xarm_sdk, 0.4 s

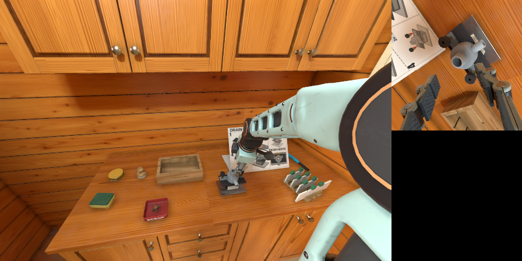R 494 -34 221, 43 -3 -90, -89 16 -43, 60. Base. Camera 11 140 662, 88 5 -48, 6 -100 0
arm.set_servo_cartesian([493.8, -33.9, 221.0, -154.8, 2.5, -99.0])
arm.set_gripper_position(372)
base.move(0.0, 0.0, 0.0)

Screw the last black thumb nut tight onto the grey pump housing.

finish()
